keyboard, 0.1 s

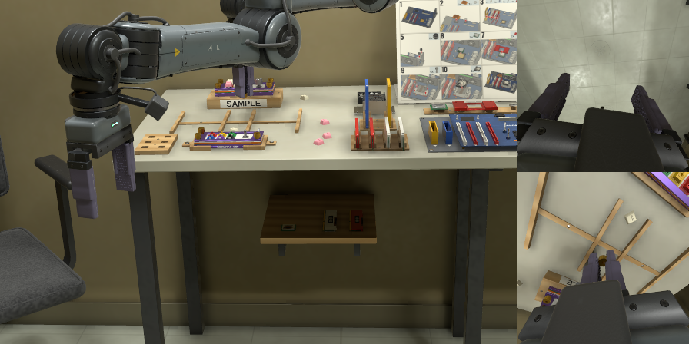R -60 534 1990, 0 100 1, -81 0 -58, 13. L -236 447 1134, 0 100 0, 37 0 93, 94. Base. Camera 616, -2 35 94, 100 5 0

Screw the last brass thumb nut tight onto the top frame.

R> d4 s17 q11 x6
